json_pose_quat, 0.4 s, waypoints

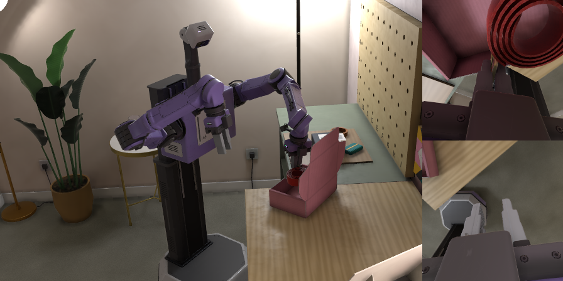R 479 -336 348, 18 3 -98, 18 -98 1, 28. L 539 13 136, -15 8 -98, -50 -86 0, 7. Base. Camera 1441 -1451 1063, -61 67 -42, 76 64 -8
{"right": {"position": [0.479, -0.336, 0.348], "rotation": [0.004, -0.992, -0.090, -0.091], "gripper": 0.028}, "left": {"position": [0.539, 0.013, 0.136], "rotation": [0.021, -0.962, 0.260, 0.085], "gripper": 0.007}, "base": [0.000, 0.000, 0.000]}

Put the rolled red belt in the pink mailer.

{"left": {"position": [0.540, 0.014, 0.082], "rotation": [0.020, -0.963, 0.255, 0.085], "gripper": 0.000}}
